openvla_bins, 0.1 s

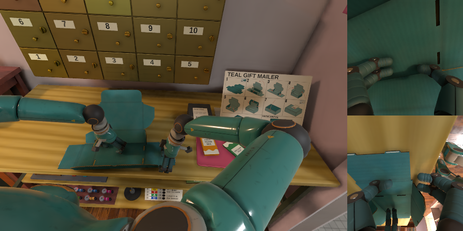R -48 198 739, -36 71 60, 6 66 -75, 46, tips 0 -33 130, 12 31 131, -12 31 131. L -274 152 792, 3 66 75, -96 -19 22, 46, tips 0 32 130, 12 -31 131, -12 -31 131. Base. Camera 651, 4 -75 -66

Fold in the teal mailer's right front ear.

119 127 127 126 119 136 94 128 128 128 128 128 128 128 128 128 128 128 128 128 128 128 112 128 128 128 128 128 128 128 128 128 128 128 128
